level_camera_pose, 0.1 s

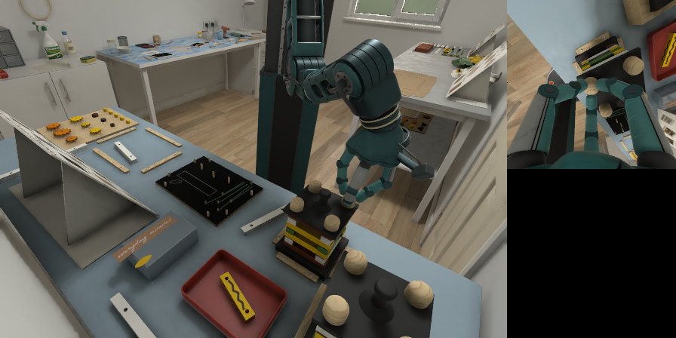R 208 340 395, -12 99 -2, -99 -12 8, 18, tips 0 -16 152, 15 8 153, -16 9 153. Base. Camera 501, 2 58 81, 100 -3 0
R552585349488599498401488508018t500500500i500500500m500500500 B500500500

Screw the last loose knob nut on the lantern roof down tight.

R552586349488599499416490554003t500501500m506496498
